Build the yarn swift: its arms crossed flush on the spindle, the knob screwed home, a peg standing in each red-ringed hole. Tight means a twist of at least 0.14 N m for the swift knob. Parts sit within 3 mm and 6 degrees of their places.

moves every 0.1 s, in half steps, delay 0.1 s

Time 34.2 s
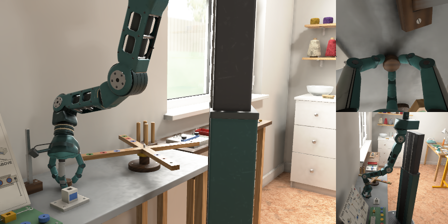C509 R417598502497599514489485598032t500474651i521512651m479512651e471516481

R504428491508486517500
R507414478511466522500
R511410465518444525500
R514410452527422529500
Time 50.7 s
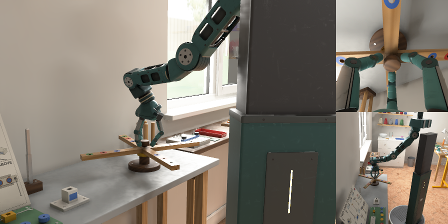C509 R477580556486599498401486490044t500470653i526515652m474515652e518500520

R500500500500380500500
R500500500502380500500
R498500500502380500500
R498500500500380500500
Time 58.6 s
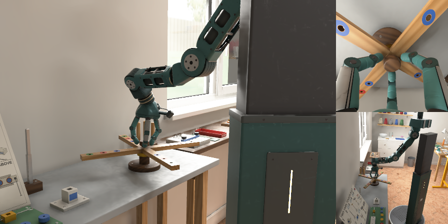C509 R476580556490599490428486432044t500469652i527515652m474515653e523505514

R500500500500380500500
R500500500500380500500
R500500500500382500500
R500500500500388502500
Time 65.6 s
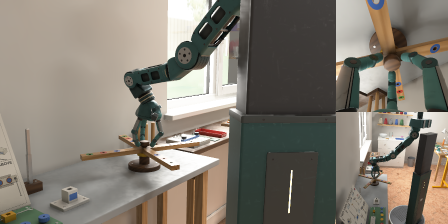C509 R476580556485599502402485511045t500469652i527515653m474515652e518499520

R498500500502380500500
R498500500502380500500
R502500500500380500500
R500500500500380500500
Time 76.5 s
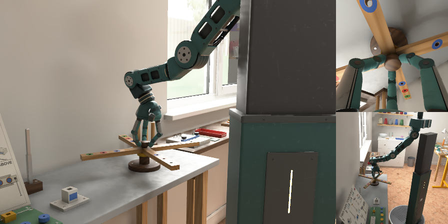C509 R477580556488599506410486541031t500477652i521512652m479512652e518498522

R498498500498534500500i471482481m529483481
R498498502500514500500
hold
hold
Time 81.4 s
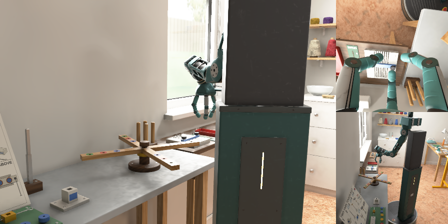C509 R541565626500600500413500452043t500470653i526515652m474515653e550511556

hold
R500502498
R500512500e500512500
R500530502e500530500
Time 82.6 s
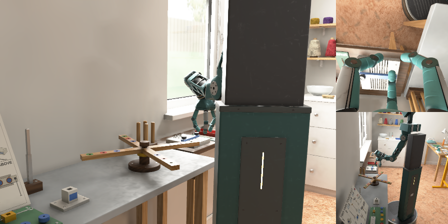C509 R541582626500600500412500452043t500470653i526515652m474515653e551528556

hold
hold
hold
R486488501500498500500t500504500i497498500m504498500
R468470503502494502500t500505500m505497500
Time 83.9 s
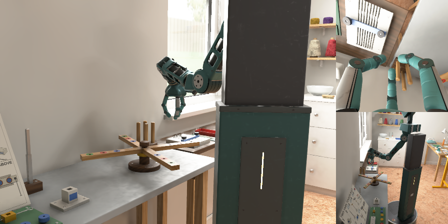C509 R502566630495599511429504430030t500476652i521512652m480512652e533521561

R412512508508480506500
R438524506505486505500
R468546505
R488562503
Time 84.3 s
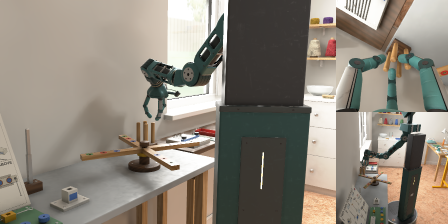C509 R482568632490598514440505421031t500476652i521512653m480512652e524515563

R500558500500500502500
R502540500
R502520500
hold
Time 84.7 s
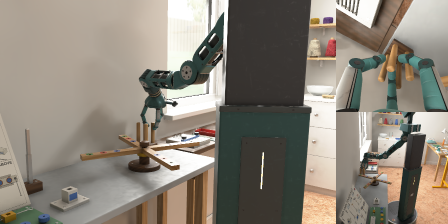C509 R481579632488598515440505420031t500476652i521512653m480512652e523514564

hold
R500498502500498500500t500503500i497498500m502499500
Rt500508500i493496500m504498500
Rt500505500m504497500
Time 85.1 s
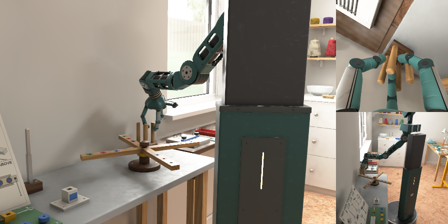C509 R481580633488598515441505420029t500478653i520511653m480511653e523514564

Rt500505500m504497500
Rt500505500i496497500m505497500
Rt500504500
Rt500505498i493496497m507496497
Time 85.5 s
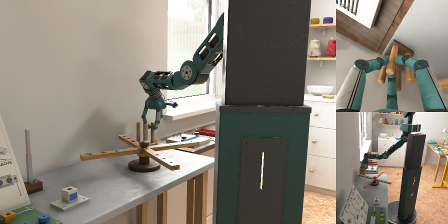C509 R481580633488598515441505420017t500484653i514508653m485509653e523514564

Rt500512493i483490489m517490490
Rt500517490i478487484m522488485
R500498500t500514492i482489488m518490488
R500486500
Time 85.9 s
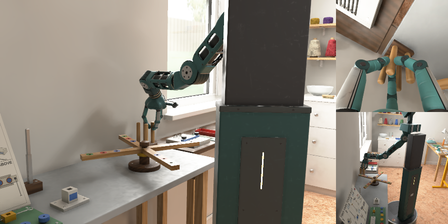C509 R481580633488598515441505420012t500486652i512507652m487508652e523514564

R502472498t500515492i480489487m520488487
R503446493500498500500t500516491i479488486m521488486
R509426484t500517490i478487485m522487485
R520420463500494500500
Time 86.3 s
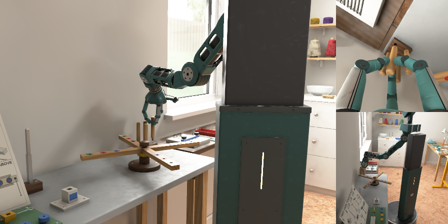C509 R481572632488598515441505419012t500486652i512507652m487508652e524515563

R535430437500490498500
R548452411500484498500t500517490i477487484m523487484
R556476395498482498500
R562492385497480497500
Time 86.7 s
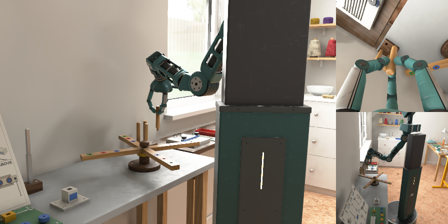C509 R489559617487598514448506415012t500486651i512507652m487508652e531524554

R564500383497480497500t500518489i476486483m524486483
R564502383498480498500t500519489
R562502384498480498500i476486482
R558502393497482497500i475485482m525485482
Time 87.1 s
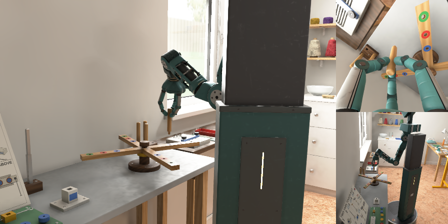C509 R500558596487598512459505409011t500486651i512507652m487508651e547533537

R549504409497484497500
R535506437498488498500
R520510463
R509508484498498498500
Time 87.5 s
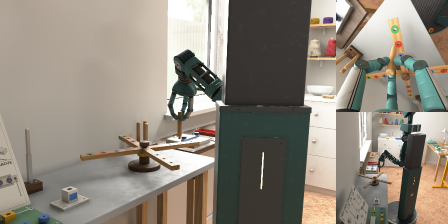C509 R511559576486599509470505405011t500486651i512507651m487508651e562536525

R503504495498498498500
R500500500
hold
R500500498
R500506498
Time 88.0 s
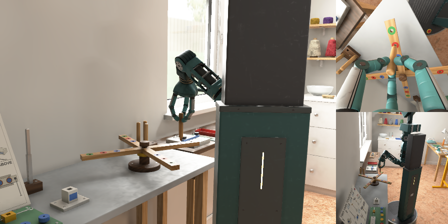C509 R512560575487599508471504404011t500486651i512507651m487508651e564536524

R500512498
R500512498
R500510500
R500510500
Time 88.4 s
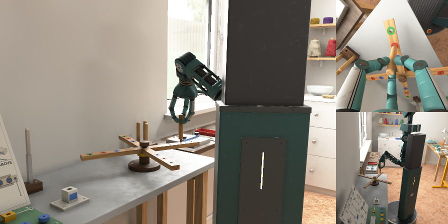C509 R512561574487599508471504404011t500486651i512507651m487508651e564536523

R500512500
R500512500
R500512500
R502508500
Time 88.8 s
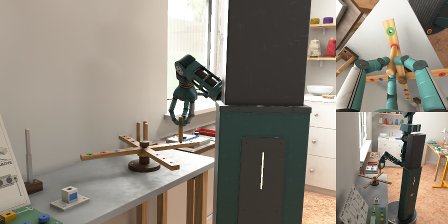C509 R512564574487599508471504404011t500486651i512507651m487508651e565536522

R500504500
R500502500
hold
hold
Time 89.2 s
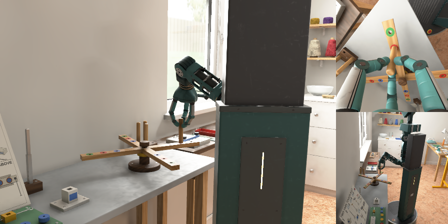C509 R512565574487599508471504404011t500486651i512507651m487508651e566536522

Rt500510495i487492492m513492492
R500500500500502500500t500500499i499500500m501500500
Rt500499500i501500500m499500500
Rt500499500i501501500m499501500
Rt500499500i501501500m499501500
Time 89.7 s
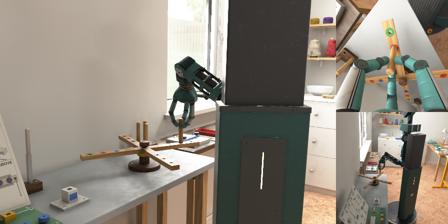C509 R512565574487599508471504405016t500484652i513508652m485509652e566536522

Rt500498500i502501500m498501500
R500496500t500492500i507504500m494503500
R500492500m495503500
R500484500
R500472500
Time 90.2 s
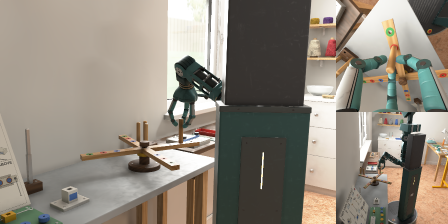C509 R512565574487599508471504405024t500479652i517510652m482511652e566536522

R500454502
R497440505t500500501
R486448520
R470466538497500497500
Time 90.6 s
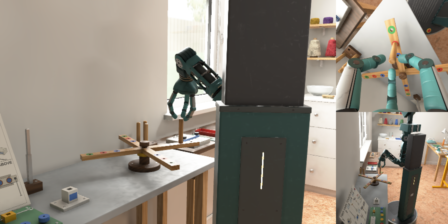C509 R512555575487599508471504405031t500476652i521512652m479512652e561536525

R450484560497500495500
R436494580496500493500
R427500592496500493500
R420500600496498493500
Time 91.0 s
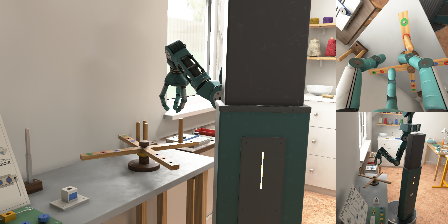C509 R503551586490599506471503404031t500476653i521512652m479512652e546533536

R419504602496500493500
R420510600496500493500
R425528595497500495500
R431548585497500497500
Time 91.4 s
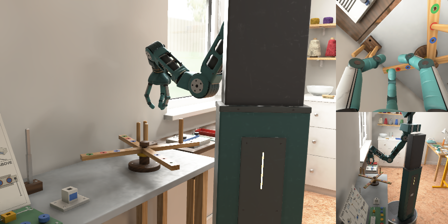C509 R486552607497600502471501404031t500476653i521512652m479512652e529523552

R447570567497500497500
R462586548
R479590525
R492586508502500502500
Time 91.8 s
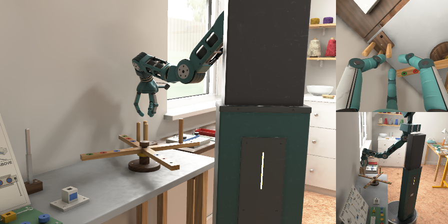C509 R474565622501600499471499404031t500476653i521512652m479512652e519512563

R498568498
R500544498
R500520500
R500508500
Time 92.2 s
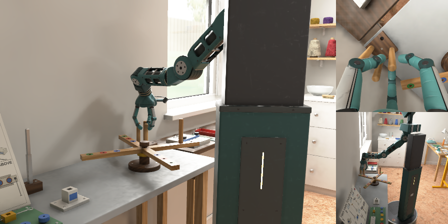C509 R473579623500600500471500404031t500476653i521512652m479512652e517510564

hold
hold
R500500498500498500500t500503500i499499500m502499500
Rt500508500i494496500m506496500
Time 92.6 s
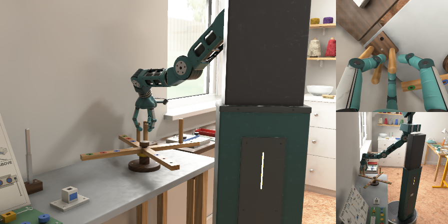C509 R473580623500600500471500404031t500476653i521512652m479512652e517510564

Rt500502500i498499500m502499500
Rt500507497i491495496m509495496
Rt500503500i499499500m502499500
Rt500504500i497498501m503498501
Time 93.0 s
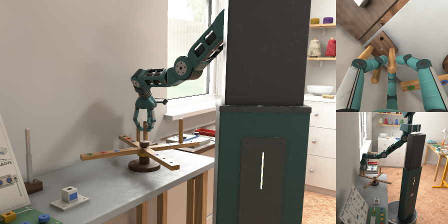C509 R473580623500600500472500404017t500483651i515509651m485508651e517510564

Rt500499500i501501501m499501501
Rt500510495i487492493m513493493
Rt500519490i477487484m523487484
R500498500t500523487i473484480m527484480
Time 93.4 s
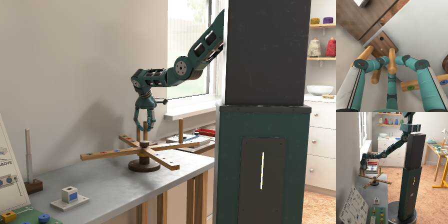C509 R473580623500600500472500404013t500485651i513508651m487507651e517510564

R502486500t500521488
R500472500
R499448494
R495426485500498500500i474485482
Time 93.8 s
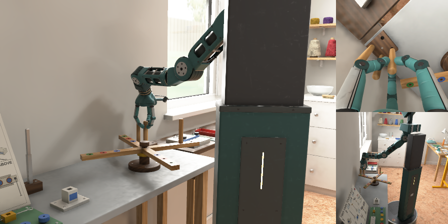C509 R473576623500600500472500404011t500486651i512507650m488507650e518511563

R487414460500494500500
R475416436500492500500
R467434409500490498500
R459454390500488498500
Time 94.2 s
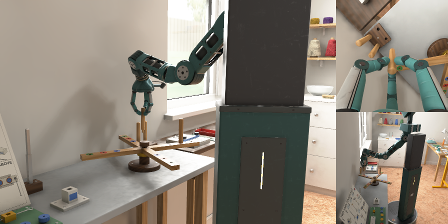C509 R471561615499600501475500403011t500486651i512507651m488507651e518514558

R454478379498486498500
R454492377498486500500
R454500377498486500500
R454500379500486500500
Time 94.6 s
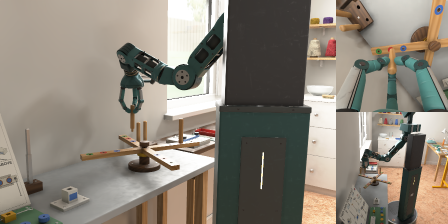C509 R461555591500600500485500401011t500486651i512507651m488507651e516517546

R454500377500486498500
R456500377498486498500
R454500379498486500500
R455502381498486500500
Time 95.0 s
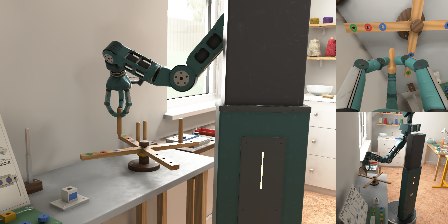C509 R451554562500600500496500400011t500486651i512507651m488507651e512518534

R459504392498488500500
R465508407498490500500
R477520435500494500500
R485528460500496500500
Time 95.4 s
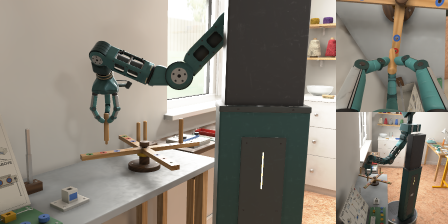C509 R442556540500600500505500400011t500486651i512507651m488507651e507515524

R494522483
hold
hold
hold
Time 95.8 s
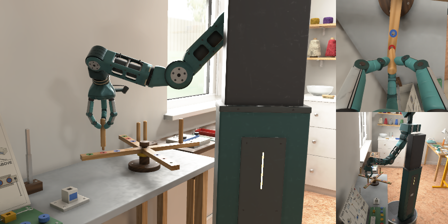C509 R441560537501600500506500400011t500486651i512507651m488507651e507514521

R500506502
R500510502
R500512502t500521487m525485482
R500510502
